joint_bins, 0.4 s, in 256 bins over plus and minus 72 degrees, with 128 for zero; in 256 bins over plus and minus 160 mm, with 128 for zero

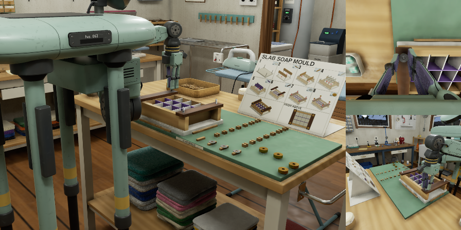R joints -72 107 75 93 71 104 -20, 690 195 971, 0 0 -100, -10 -100 0, 21. Torso joints 585. Base. Camera -531 -917 1354, 71 64 -31, 67 -74 1

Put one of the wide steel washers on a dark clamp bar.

128 127 129 129 129 127 128 28 128 128 128 128
